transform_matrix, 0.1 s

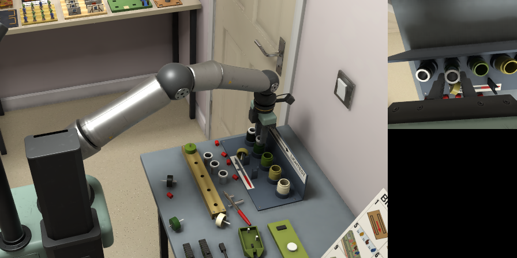R 149 -662 88, 1 0 -100, -100 0 -1, 30. Base. Camera -1084 -27 1241, 74 -24 -63, -30 -95 1
matrix: -0.001 -1.000 0.006 0.149 -1.000 0.001 -0.004 -0.662 0.004 -0.006 -1.000 0.088; gripper: 0.030
base: 0.000 0.000 0.000

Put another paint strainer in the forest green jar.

matrix: -0.001 -1.000 0.006 0.149 -1.000 0.001 -0.004 -0.662 0.004 -0.006 -1.000 0.075; gripper: 0.028
